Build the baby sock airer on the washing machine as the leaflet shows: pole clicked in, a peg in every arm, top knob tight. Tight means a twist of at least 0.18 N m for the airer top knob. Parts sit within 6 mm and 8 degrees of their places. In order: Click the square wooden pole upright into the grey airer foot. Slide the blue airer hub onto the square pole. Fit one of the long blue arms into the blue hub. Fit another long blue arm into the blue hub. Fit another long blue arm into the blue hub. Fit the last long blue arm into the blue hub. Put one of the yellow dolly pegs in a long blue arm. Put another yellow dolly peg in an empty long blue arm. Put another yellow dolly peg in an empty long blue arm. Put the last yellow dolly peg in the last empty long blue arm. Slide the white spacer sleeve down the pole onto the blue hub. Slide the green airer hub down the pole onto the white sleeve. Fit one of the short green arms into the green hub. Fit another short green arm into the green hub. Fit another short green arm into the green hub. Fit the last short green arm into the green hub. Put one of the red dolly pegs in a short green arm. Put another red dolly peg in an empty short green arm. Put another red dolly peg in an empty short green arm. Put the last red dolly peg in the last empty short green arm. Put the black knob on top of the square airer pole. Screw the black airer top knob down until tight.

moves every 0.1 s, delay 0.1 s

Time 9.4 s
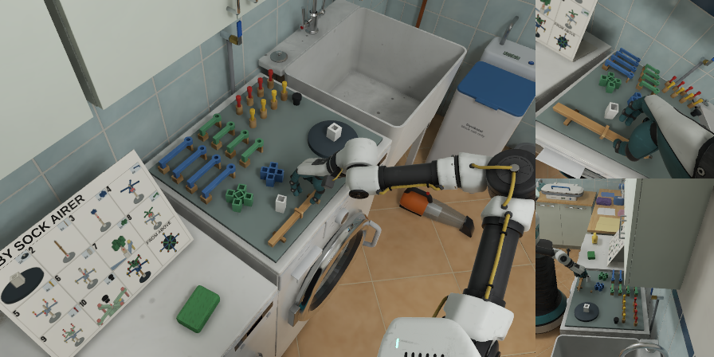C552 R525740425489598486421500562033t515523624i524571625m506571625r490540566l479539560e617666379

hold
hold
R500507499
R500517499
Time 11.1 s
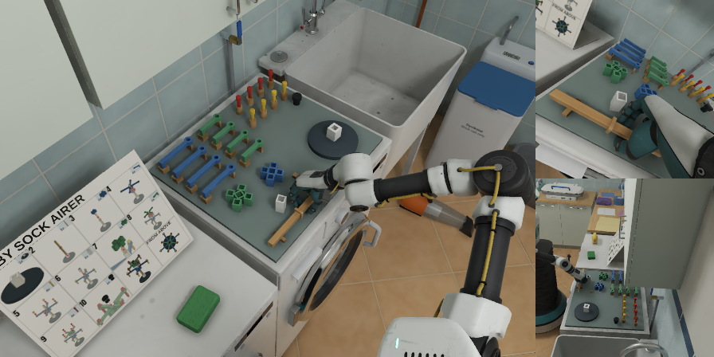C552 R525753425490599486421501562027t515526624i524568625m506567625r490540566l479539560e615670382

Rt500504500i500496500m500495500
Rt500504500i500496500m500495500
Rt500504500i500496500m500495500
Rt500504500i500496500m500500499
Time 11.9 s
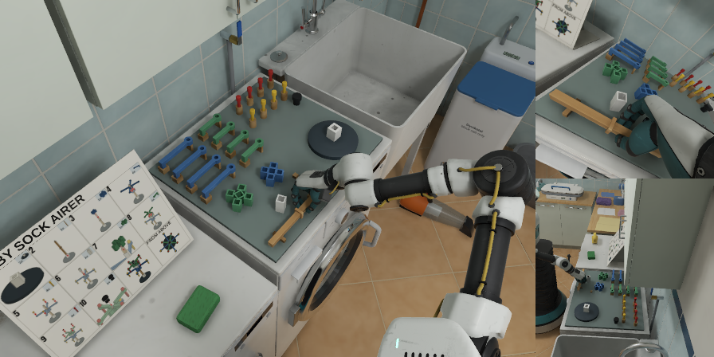C552 R525753425490599486421501562015t515531624i524560626m506561625r490540566l479539560e615670382

Rt501514496i499496498m500494498l501500497
Rt501513497r500500497
R500495499t501511497m500494498r500500497l501500497
R500489499i499495499r500500497
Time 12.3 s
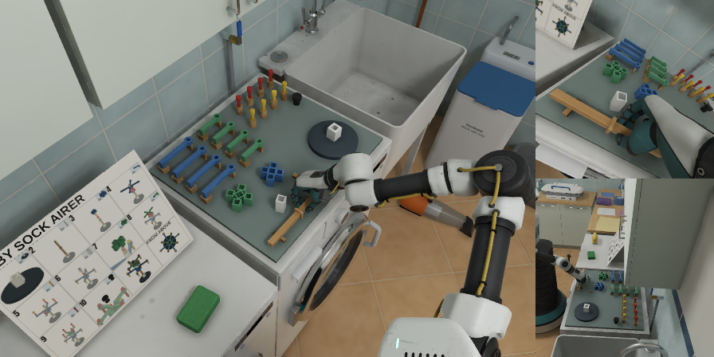C552 R525753425490599486421501562012t516534624i524561625m506560625r490540563l479539557e615670382

R500482498r500500497l500500498
R500476497t500511497m499493497r500500497l500500498
R500474498
R500475498r500501497l500501498
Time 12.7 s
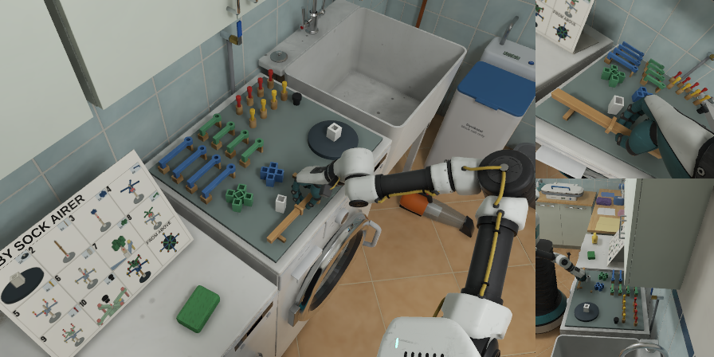C552 R525747425490599486421500562012t516534624i523561625m506560625r491540560l479539554e616668381

R501482498
R500490498
R500496499r499501499l500501499
hold
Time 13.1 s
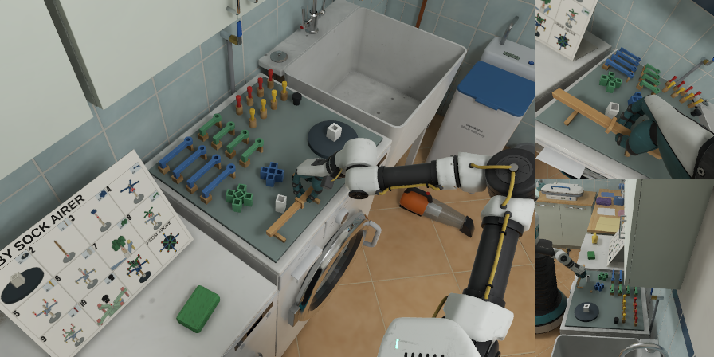C552 R525740424490599486421500562012t516534624i523561625m506560625r491541557l479540552e617665379

hold
R502494501503499497500r500502499l500501499
R504490504507498494500
R507485510511498491500
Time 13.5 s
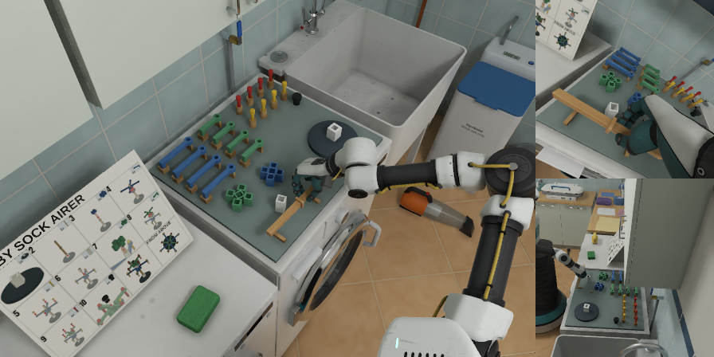C552 R525740425491599487421501561012t516534624i523561625m506560625r490542556l478541551e616664379

R510482514513497489500
R513480520515497488500
R514480523516498487500
R515480525516498487500
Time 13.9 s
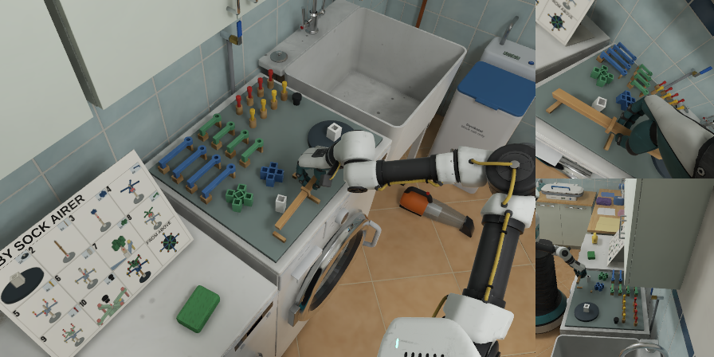C552 R530734432505600504419502559012t516534624i523561625m506560625r490543556l478542551e615660378

R514480526516498487500
R513479528517499488500
R512480529517499488500
R510479530517499488500
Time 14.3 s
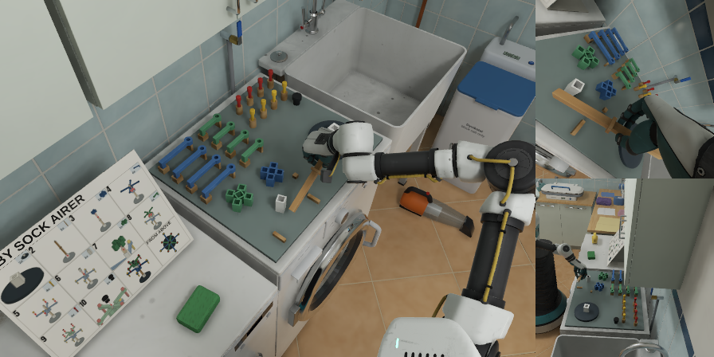C552 R536726444522594527418503557012t516534624i523561625m506560625r490543556l478542551e612657377

R510478531517499488500
R509477532517500489500
R509478532517500489500
R509478531517500489500
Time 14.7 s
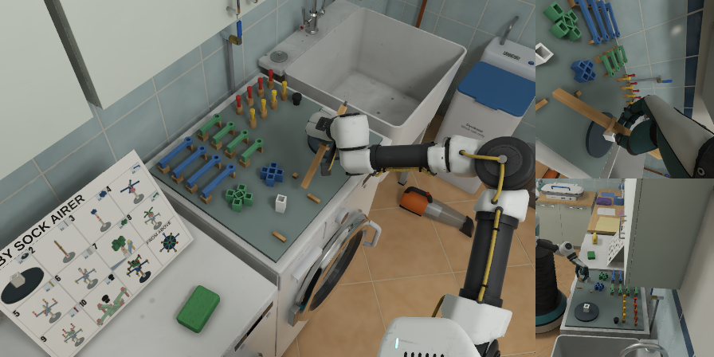C552 R540718458536580548418503557012t516534624i523561625m506560625r490543556l478542551e608654377

R509478532517500488500
R509479531517500488500
R508480530517500488500
R509482530517500488500
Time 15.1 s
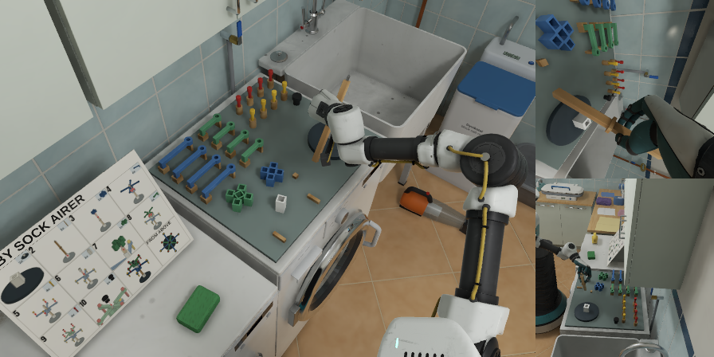C552 R544709472548560564419503558012t516534624i523561625m506560625r490543556l478542550e602654379

R509485529517500488500t499510497
R509491526516500488500
R508496522515500488500
R506500515512500490500
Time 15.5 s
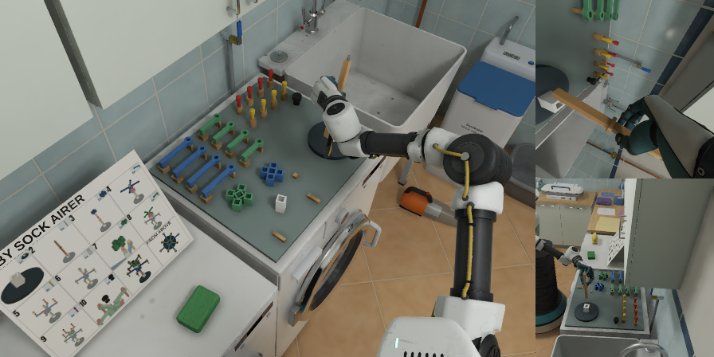C552 R548703485556535575419503559012t515534624i523561625m506560625r490543556l478542550e597657382

R504502508508499493500
R502501503504499496500
hold
R501498498501500500500
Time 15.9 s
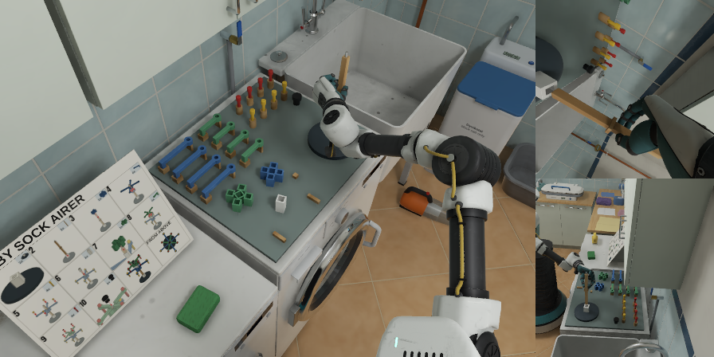C552 R550704491559520578420505559012t515534624i523561625m506560625r490543556l478542550e594661384

hold
hold
hold
R499500498501501500500
R499502498503501499500
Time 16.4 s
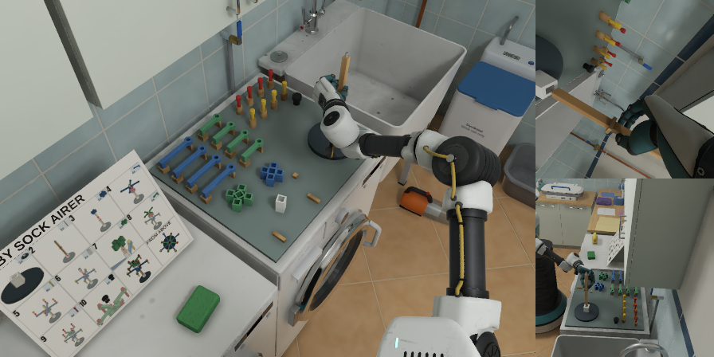C552 R550704490559519579420504559012t515534624i523561625m506560625r490543556l478542550e594661384

R499504498
R500504498
R501504498
R501504498
